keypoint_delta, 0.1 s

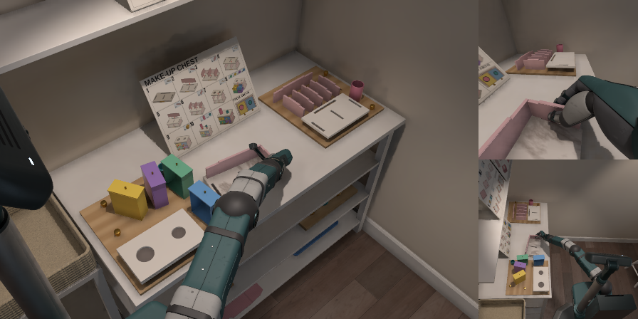R 110 1146 1085, -35 73 58, 87 2 49, 3, tips 16 36 124, 20 54 126, 4 55 125. Base. Camera 1980, 0 73 69, 100 0 0

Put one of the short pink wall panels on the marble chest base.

R500501500504499501496499497t499499500i500501500m500501500 B500500500
